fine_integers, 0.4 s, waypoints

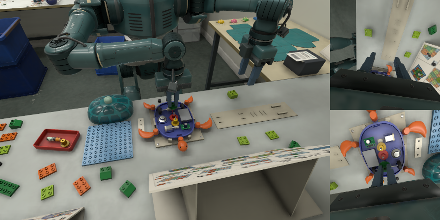R 427 -4 884, 0 1 -100, -10 -100 -1, 12. L 464 243 969, -1 0 -100, 100 -10 -1, 53. Base. Camera 874 -155 1316, -68 19 -71, 28 96 -2
42736,-427,88402,-31327,1492,-47,1154,46418,24332,96911,-23246,-21046,88,5294,0,0,0

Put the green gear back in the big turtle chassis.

42720,-423,87993,-31330,1488,-48,0,46412,24337,96911,-23244,-21047,88,5294,-17,-8,-1
